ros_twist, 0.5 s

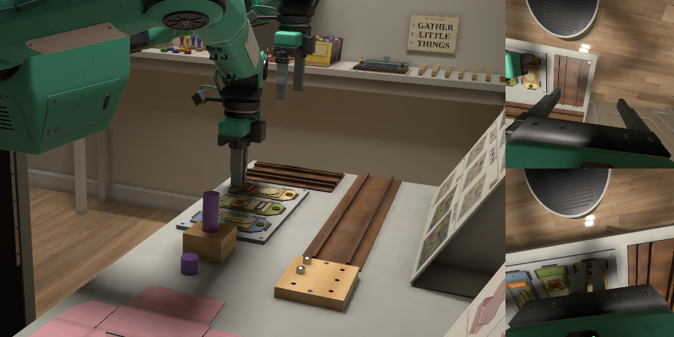R 420 82 24, 0 -1 -100, 0 100 -1, 9. L 452 290 166, 0 0 -100, 1 100 0, 110. Base. Camera 814 -1004 393, -31 91 -29, 94 33 5

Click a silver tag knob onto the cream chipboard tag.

right_twist: {linear: {x: -0.001, y: 0.001, z: -0.025}, angular: {x: 0.00, y: 0.00, z: 0.00}}
right_gripper: {position: 0.000}
left_twist: {linear: {x: -0.001, y: 0.000, z: 0.000}, angular: {x: 0.00, y: 0.00, z: 0.00}}
left_gripper: {position: 0.110}
cmd_vel: {linear: {x: 0.000, y: 0.000}, angular: {z: 0.000}}
